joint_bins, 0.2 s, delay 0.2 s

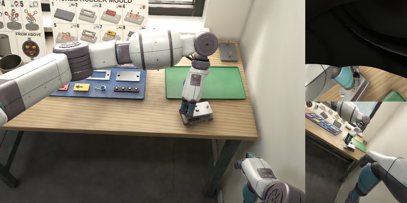R joints 92 12 -65 82 78 -71 -21, 739 199 175, 0 0 -100, 14 99 0, 119, tips 21 -14 152, 30 130 154, 6 130 155. L joints 62 59 -28 71 99 -103 -100, 640 561 66, 0 0 -100, 22 98 0, 16, tips 20 -41 153, 34 -77 154, 9 -77 154. Torso joints 472. Base. Camera 475 -55 916, 3 61 -79, 100 -4 1

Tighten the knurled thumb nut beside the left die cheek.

128 128 128 128 128 128 128 255 128 128 128 128 128 128 128 128 128 128 128 128 127 128 128 128 42 127 129 128 128 126 128 128 126 128 128 128 128 128
